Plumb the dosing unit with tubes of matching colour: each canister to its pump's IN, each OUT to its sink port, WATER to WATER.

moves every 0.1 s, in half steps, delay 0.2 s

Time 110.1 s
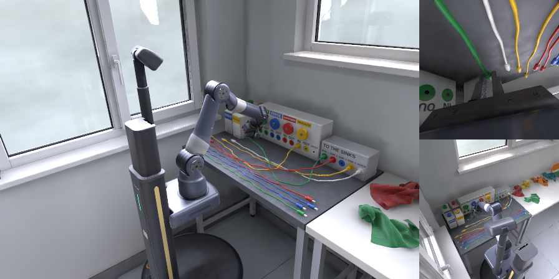C525 R546693664472582551409493460014e504598594

R520490496477546494500
R520488496480546491500
R521486497485546489500
R521486498489548486500
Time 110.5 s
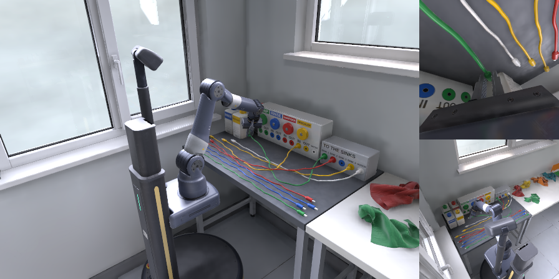C525 R550691663490591539401492492014e499596594

R521486497494550484500
R521484498500548485500
R522484499505546485500
R524482500510548483500
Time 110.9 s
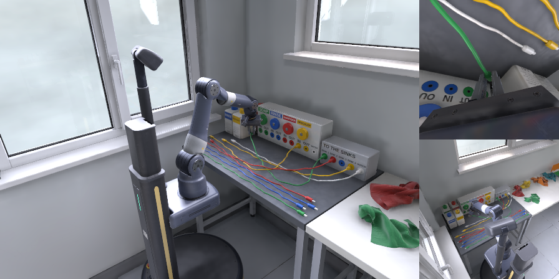C525 R555688663512594531404503528014e493594593

R524480500517546482500
R524480500524542482500
R522480501526538486500
R521480503530534487500
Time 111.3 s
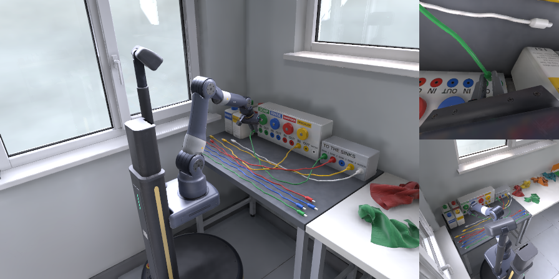C525 R560684663535589530420511559014e489592591

R517482501527526490500
R512488499519516493500
R507494499511510496500
R503496499507506499500
